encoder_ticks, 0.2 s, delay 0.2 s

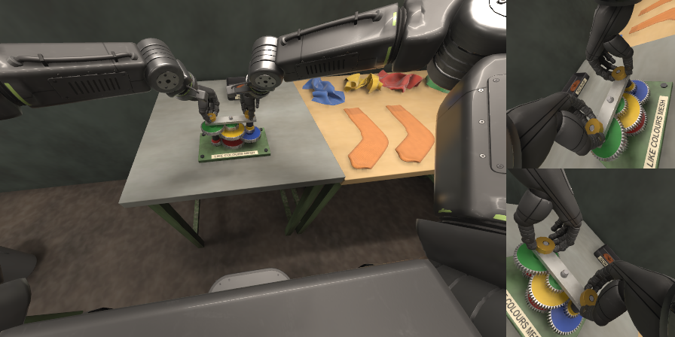R joints 122 26 -121 100 81 -52 69, 573 -54 133, 0 1 -100, 98 19 0, 24, tips 8 22 104, 18 56 105, 3 60 105, -11 54 102, -24 56 91. L joints 114 33 -111 98 85 -49 40, 573 61 134, 0 0 -100, -87 50 0, 23, tips 17 -24 104, 18 -60 105, 2 -59 105, -11 -55 102, -23 -57 91. Torso joints 612. Base. Camera 125 -8 454, 59 -8 -80, -14 -99 0
3432,2342,672,3181,2966,1461,2828,24,8,22,104,18,56,105,3,60,105,-11,54,102,-24,56,91,3342,2422,784,3162,3018,1487,2505,23,17,-24,104,18,-60,105,2,-59,105,-11,-55,102,-23,-57,91,612,0,0,2048

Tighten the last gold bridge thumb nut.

3450,2301,648,3173,2952,1406,2974,9,18,57,88,17,36,97,3,53,102,-11,54,102,-24,55,91,3308,2435,820,3127,3111,1505,2296,7,13,-54,90,17,-43,100,4,-47,101,-11,-55,102,-23,-57,91,612,0,0,2048
